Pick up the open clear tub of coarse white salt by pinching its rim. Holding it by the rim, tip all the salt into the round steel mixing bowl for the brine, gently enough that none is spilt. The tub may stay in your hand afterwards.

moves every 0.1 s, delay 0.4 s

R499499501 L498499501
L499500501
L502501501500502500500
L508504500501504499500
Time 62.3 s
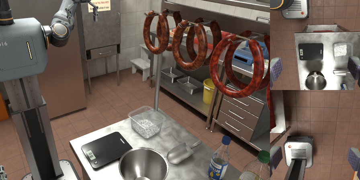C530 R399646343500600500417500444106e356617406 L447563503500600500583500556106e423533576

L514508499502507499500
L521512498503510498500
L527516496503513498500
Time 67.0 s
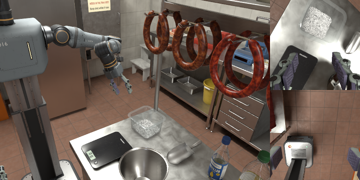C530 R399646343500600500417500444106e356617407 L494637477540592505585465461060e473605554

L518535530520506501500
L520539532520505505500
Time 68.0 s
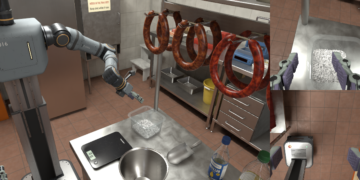C530 R399646343500600500417500444106e356617406 L510663499554577535566487426060e463620558

hold
hold
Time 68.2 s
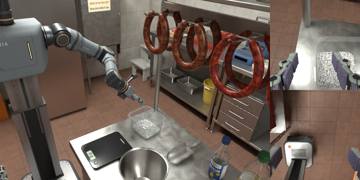C530 R399646343500600500417500444106e356617407 L512666501553576538565493424060e461623558

L501508500500500500492
L502519500
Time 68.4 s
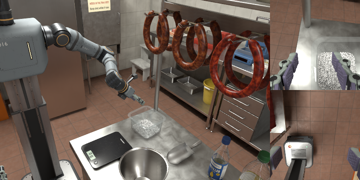C530 R399646343500600500417500444106e356617407 L512666501553576538565493424060e461623558

L503531499
L502536499
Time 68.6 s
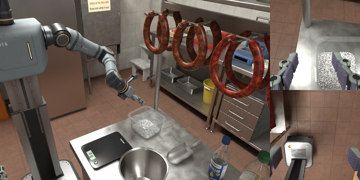C530 R399646343500600500417500444106e356617407 L512666501553576538565493424060e460623558

L500537500500500499500
L499535500
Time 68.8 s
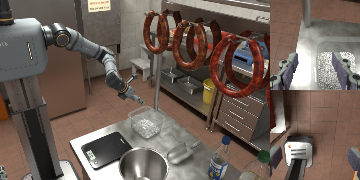C530 R399646343500600500417500444106e356617406 L512667501553576538565493424060e460625558

L498528500
L498519500
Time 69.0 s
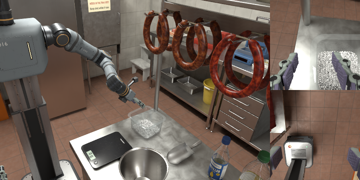C530 R399646343500600500417500444106e356617406 L513673501553576539565494424060e456630556

L498510500
hold
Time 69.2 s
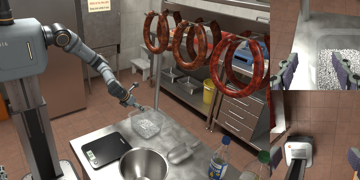C530 R399646343500600500417500444106e356617406 L513680500553576539565494424060e451636553

hold
L499498501500500500460
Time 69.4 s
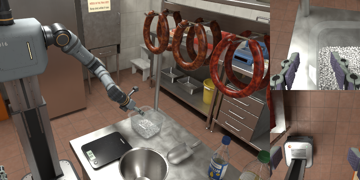C530 R399646343500600500417500444106e356617406 L513686500553575539565494424053e447640551

L499498501500500500460
L499498501500500500460
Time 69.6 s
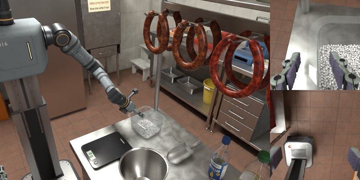C530 R399646343500600500417500444106e356617407 L513689500553575539565493424052e445642551

L499499500500500500460
L499499500500500500460
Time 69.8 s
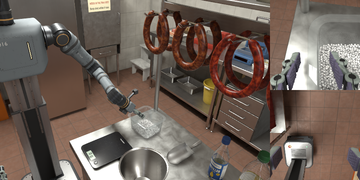C530 R399646343500600500417500444106e356617406 L513689500553575539565493424052e445642551

hold
hold
